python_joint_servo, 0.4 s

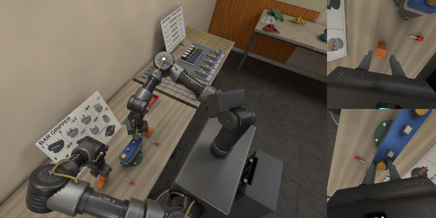R joints 105 9 -116 111 -63 5 54, 450 -81 934, 0 0 -100, 70 71 0, 34. L joints 104 21 -126 109 -57 3 -93, 484 183 898, 0 0 -100, -100 -5 0, 49. Torso joints 755. Base. Camera 103 384 1886, 27 -59 -76, -86 -50 9
right.servo_j([1.824, 0.161, -2.025, 1.940, -1.099, 0.094, 0.950])
right.gripper.move(0.034)
left.servo_j([1.813, 0.371, -2.198, 1.905, -0.989, 0.049, -1.618])
left.gripper.move(0.049)
torso.move(0.755)
base.move(0.000, 0.000, 0.000)

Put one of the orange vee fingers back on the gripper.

right.servo_j([1.881, 0.133, -2.111, 1.953, -1.001, 0.108, 0.076])
left.servo_j([1.814, 0.371, -2.198, 1.906, -0.989, 0.049, -1.618])
